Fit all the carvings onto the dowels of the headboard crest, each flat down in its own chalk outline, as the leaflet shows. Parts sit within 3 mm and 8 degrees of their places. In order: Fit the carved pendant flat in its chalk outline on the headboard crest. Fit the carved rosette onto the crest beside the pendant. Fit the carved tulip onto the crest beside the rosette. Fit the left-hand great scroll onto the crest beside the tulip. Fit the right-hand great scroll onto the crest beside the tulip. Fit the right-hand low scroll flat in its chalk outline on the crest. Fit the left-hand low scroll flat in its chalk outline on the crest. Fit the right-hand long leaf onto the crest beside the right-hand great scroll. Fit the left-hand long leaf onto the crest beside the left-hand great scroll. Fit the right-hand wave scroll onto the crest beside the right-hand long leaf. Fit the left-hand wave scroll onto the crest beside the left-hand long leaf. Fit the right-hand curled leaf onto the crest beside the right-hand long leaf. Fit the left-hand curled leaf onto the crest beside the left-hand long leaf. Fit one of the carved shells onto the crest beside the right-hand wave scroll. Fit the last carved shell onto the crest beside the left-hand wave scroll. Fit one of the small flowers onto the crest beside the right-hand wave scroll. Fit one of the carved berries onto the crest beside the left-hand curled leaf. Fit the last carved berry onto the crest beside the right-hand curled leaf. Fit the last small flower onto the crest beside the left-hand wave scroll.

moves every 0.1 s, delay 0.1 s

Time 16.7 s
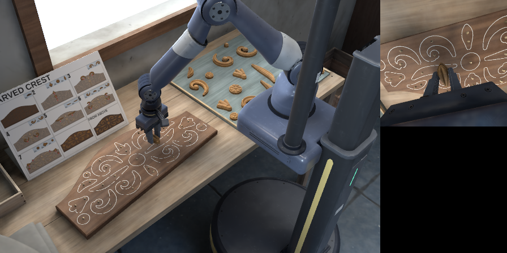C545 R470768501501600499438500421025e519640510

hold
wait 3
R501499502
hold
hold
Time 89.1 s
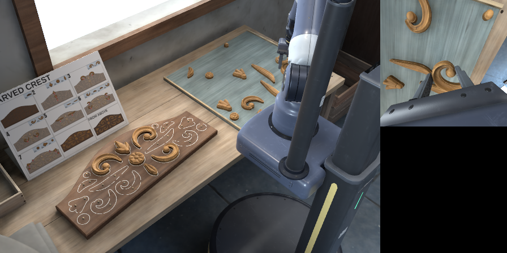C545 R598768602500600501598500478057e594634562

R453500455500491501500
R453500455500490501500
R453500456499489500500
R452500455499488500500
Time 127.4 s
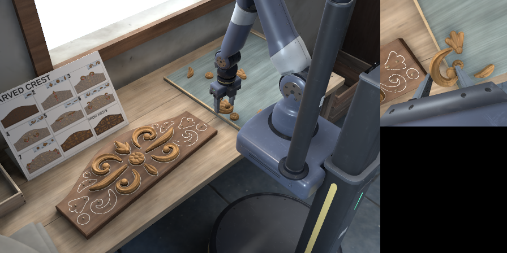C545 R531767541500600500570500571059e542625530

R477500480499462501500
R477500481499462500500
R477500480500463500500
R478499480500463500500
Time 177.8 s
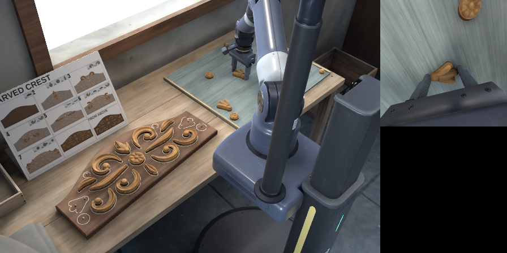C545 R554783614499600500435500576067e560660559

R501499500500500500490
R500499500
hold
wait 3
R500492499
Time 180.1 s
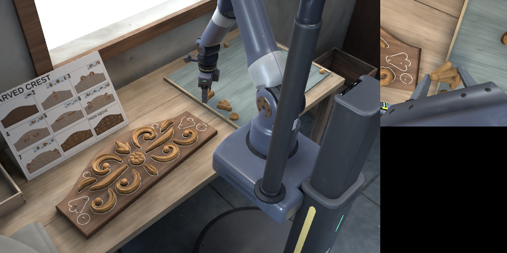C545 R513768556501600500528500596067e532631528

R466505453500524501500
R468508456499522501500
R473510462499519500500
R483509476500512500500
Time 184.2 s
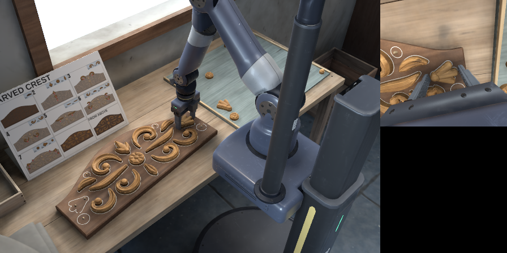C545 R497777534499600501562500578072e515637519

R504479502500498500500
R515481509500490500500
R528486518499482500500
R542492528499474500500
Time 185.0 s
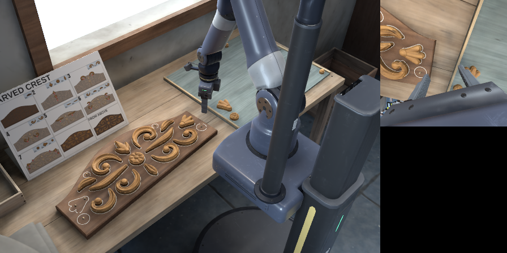C545 R523768552499600499509501600072e539630530

R542510528501472499500
R528509519500481499500
R515507510500490500500
R506503504501496500500
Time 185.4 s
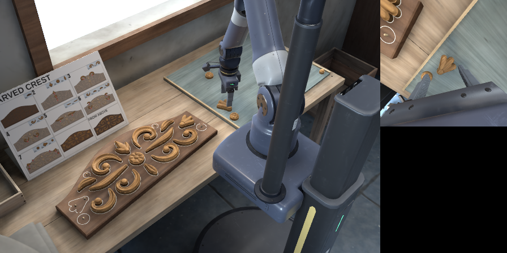C545 R538772562500600499474501597072e547633537

hold
hold
hold
R500500499
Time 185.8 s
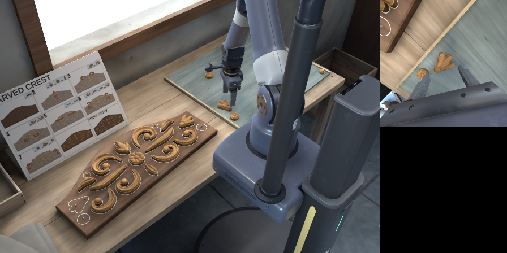C545 R539773563500600500473500596072e547633538

hold
R499500499
R499500499
hold
hold
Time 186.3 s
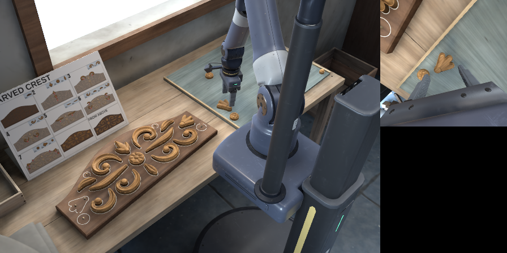C545 R538773563500600500473500596072e547633538

R500509500
R499519500
R499520500
R500516500
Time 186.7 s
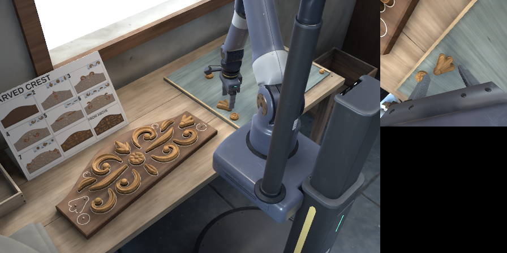C545 R538778563500600500473500596072e545638542

R500511500
R500507500
hold
hold
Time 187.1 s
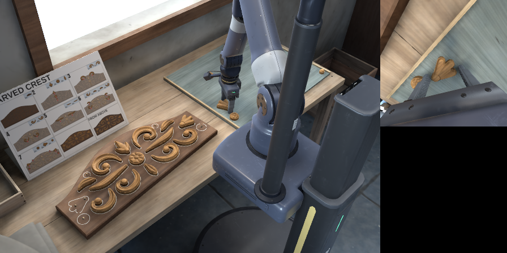C545 R538783563500600500473500596072e544641544

R501499499500500500460
R501500499500500500460
R500500499500500500460
R500500500500500500460
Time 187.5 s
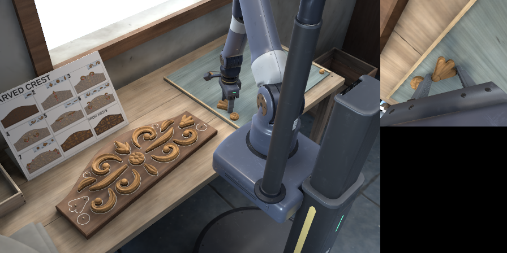C545 R538783563500600500473500596061e544641544

R500499500500500500490
R501499500500500500490
R501500499500500500490
hold
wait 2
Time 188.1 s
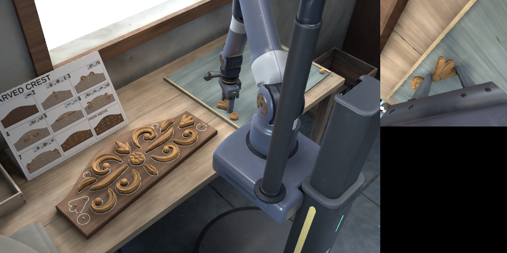C545 R538783563500600500473500596061e545641544

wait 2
R500492500
R500484499
R500475498
R497470497500499500500
R488473488500495500500
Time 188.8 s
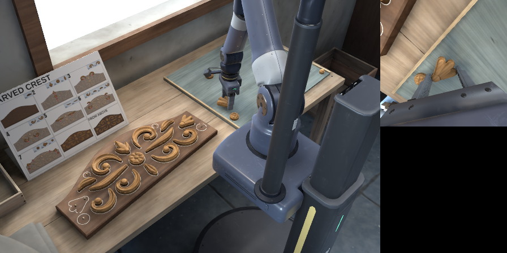C545 R538775562500600500472500596061e546633537

R477481477500491500500
R465490467500487500500
R458496460500484501500
R455500457500483501500
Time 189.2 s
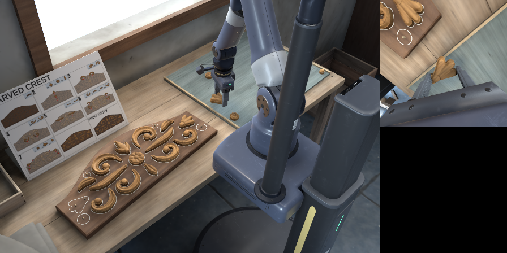C545 R526768551500600500458500591061e537628527

R454500456500482500500
R454500456499482500500
R455500455499482501500
R454500455499482501500
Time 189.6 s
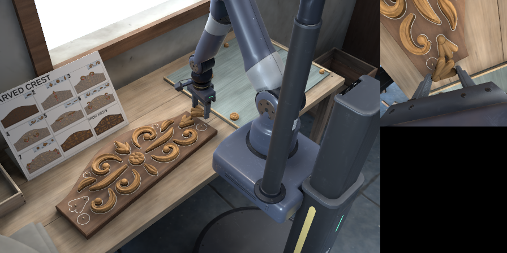C545 R506768532500600500435500576061e522628514

R454500456499483501500
R454500457500483501500
R454499456500482500500
R454499456499482500500
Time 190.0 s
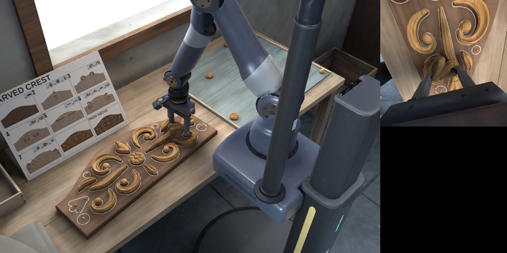C545 R487768513500600501418500557061e511629499

R454500456499482501500
R455500457499483501500
R455499457499483500500
R454499457500482500500
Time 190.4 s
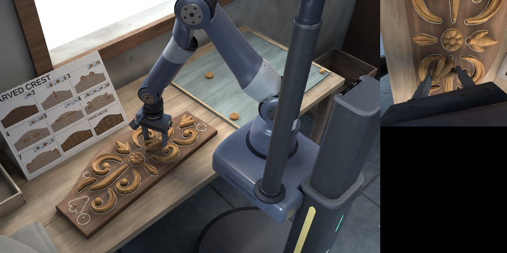C545 R467768493500600500406500533061e503633486

R455499457500482501500
R454499456499482501500
R456499458499483501500
R455499457500483500500
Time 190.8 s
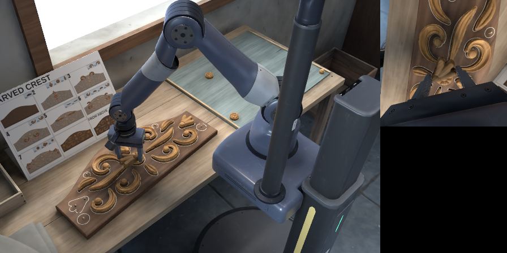C545 R447768474500600500400500506061e496641474

R455499457500483500500
R455502457499483501500
R456504458499483501500
R461507463500484501500
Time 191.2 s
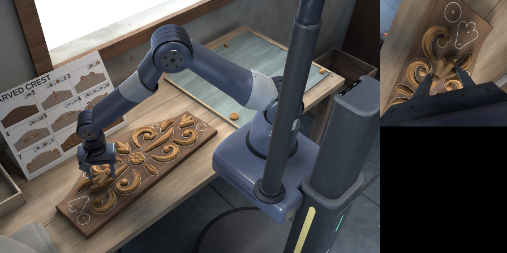C545 R427769454500600500402500480061e488654463

R467509468500487501500
R479508479499492501500
R489505490499496500500
R496502497500498500500
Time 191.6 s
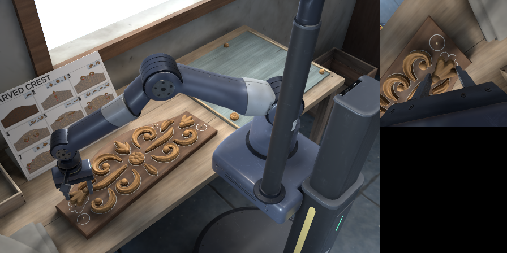C545 R415772442500600500407500464061e483666458

R500500499
hold
hold
hold
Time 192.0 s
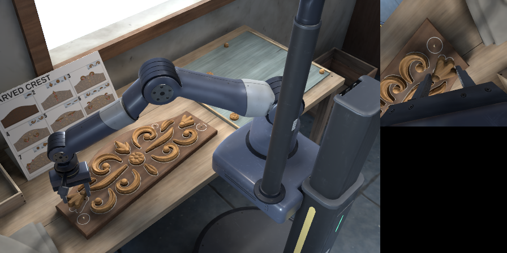C545 R414773441500600500407500463061e483666457

hold
R501499501
R501498502
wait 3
R501501500
R501503500
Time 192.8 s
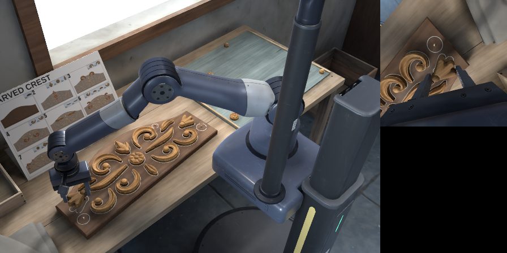C545 R414773442500600500407500463061e483666458

R501504501
R501505501
R501505501
R500505501
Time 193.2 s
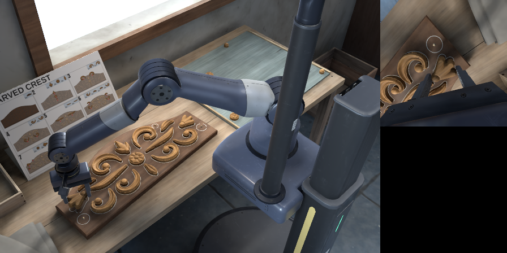C545 R414775442500600500407500463061e483668458

R500504500
R501504500
R501504500
R501505500
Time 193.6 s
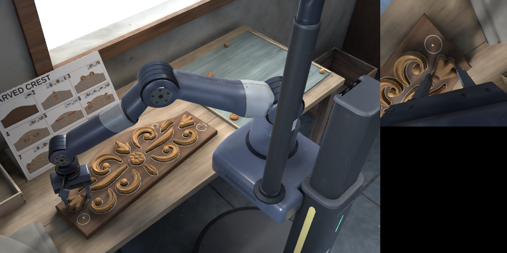C545 R414777442500600500407500463061e482670458

R501504500
R501503500
hold
hold
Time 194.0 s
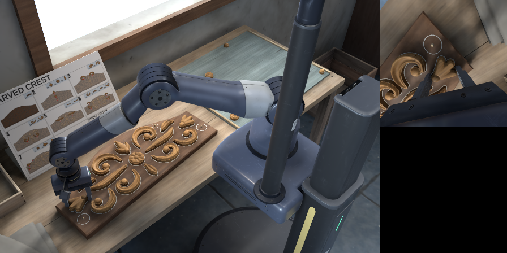C545 R414779442500600500407500463061e482671458

R501500500500500500510
R501500500500500500505
hold
hold
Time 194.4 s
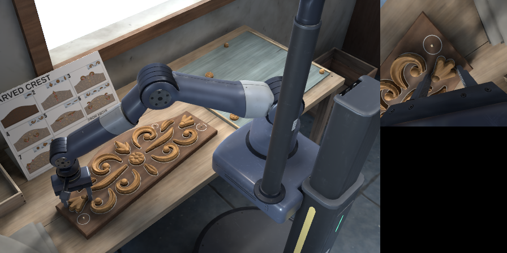C545 R414779442500600500407500463066e482671458

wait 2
R502494501
R502488501
R502481501
R504477503500501500480
R514479510500502500500
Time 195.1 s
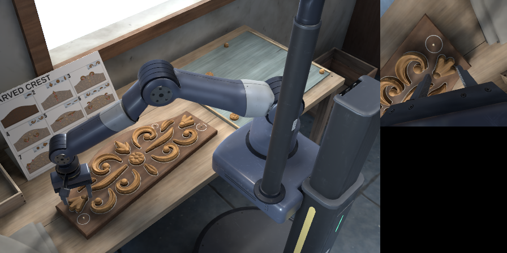C545 R415773442500600500407500463065e484665458

R525485519500504500500
R537492528500506500500
R545497535500508500500
R549499538500509500500
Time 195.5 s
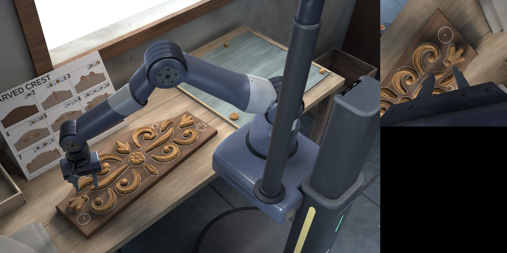C545 R427768452500600500405500470046e490650464

R549500538500508500500
R549500537500508499500
R548500537500508499500
R548500537500508499500
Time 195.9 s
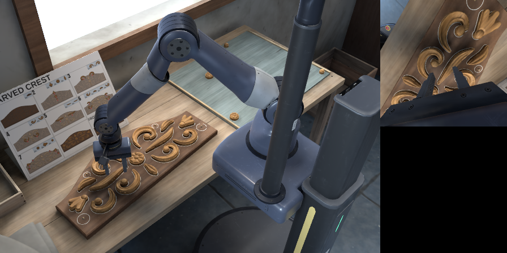C545 R447768469500600500402500483046e497639474

R549500537500508500500
R549500538501509500500
R549500538501509499500
R548500537500508499500
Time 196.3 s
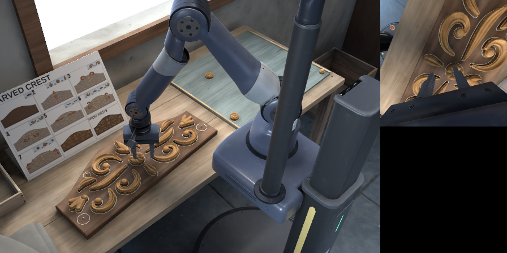C545 R468768486499600500400499495046e505632484

R549500538500508500500
R548500537500508500500
R549499538500508500500
R549499538501508499500
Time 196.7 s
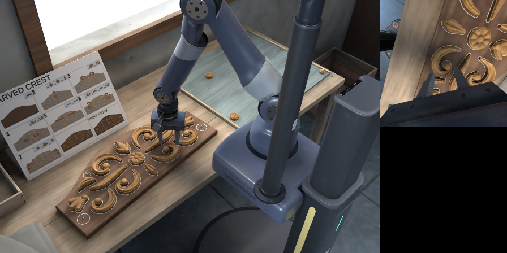C545 R489768502499600499400500508046e513627497

R549500538501508499500
R549500538500508500500
R549500538500509500500
R548500538501509499500
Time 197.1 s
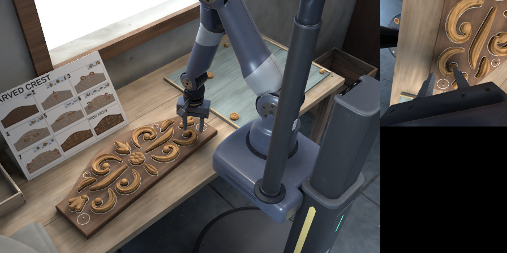C545 R510768519499600499402499520046e524626512

R549500539501508499500
R549502539500508500500
R548505537500508500500
R544508534501507499500
